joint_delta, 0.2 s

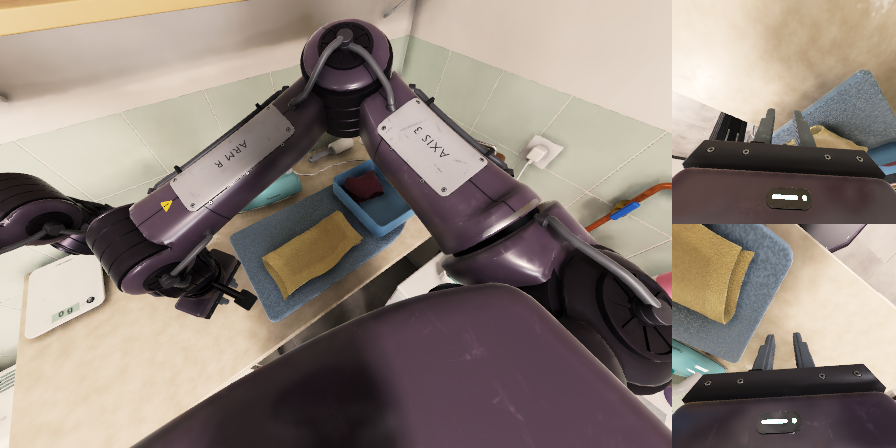R joints 107 -5 -105 103 -71 2 154, 372 101 1003, 18 3 -98, -68 72 -11, 26. L joints 114 45 -126 106 -57 28 16, 444 159 1002, -16 -30 -94, 70 -70 10, 26. Torso joints 791. Base. Camera 120 -32 1491, 51 -27 -82, -47 -88 0

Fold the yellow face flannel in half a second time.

R500500500501500500501500 L501501500502500499501500 B498504486
